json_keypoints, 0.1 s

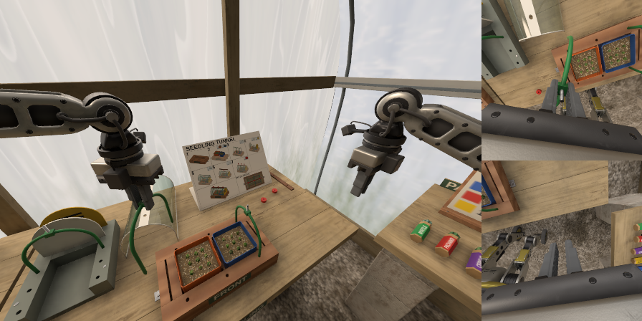R 399 -370 290, 0 0 -100, 35 -94 0, 14. L 442 162 286, 0 0 -100, -22 -97 0, 15. Base. Head -10 29. Camera 130 -15 557, 86 -15 -49, -17 -99 0
{"right": {"points": [398.7, -369.7, 409.9, 393.2, -353.8, 289.9, 404.8, -385.4, 289.9]}, "left": {"points": [441.9, 161.9, 406.1, 437.8, 144.7, 286.1, 445.6, 178.7, 286.0]}, "base": [0.0, 0.0, 0.000], "head": [-0.167, 0.509]}

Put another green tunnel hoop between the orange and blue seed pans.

{"right": {"points": [398.6, -369.8, 409.8, 393.1, -353.8, 289.8, 404.7, -385.4, 289.8]}, "left": {"points": [440.5, 118.3, 395.9, 439.8, 108.2, 275.9, 440.9, 128.2, 275.9]}}
